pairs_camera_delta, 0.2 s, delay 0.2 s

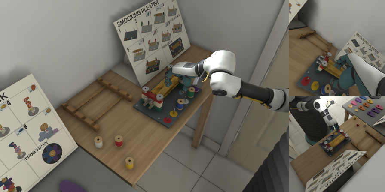R 116 -33 964, -19 61 77, -77 -58 27, 40, tips 15 20 124, 24 74 126, 6 74 126, -10 40 66, -21 39 60. Base. Camera 789, 3 -70 -71

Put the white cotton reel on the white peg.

position x=-7 y=+2 z=+3 rotation rx=+0.0 ry=+0.3 rz=-0.3 grip=+1 thumb thumb_x=+0 thumb_y=+0 thumb_z=+0 index index_x=+0 index_y=+0 index_z=+0 middle middle_x=+0 middle_y=+0 middle_z=+0 ring ring_x=+0 ring_y=+0 ring_z=+0 little little_x=+0 little_y=+0 little_z=-1 | base forward=+42 left=+1 turn_left=+9.8
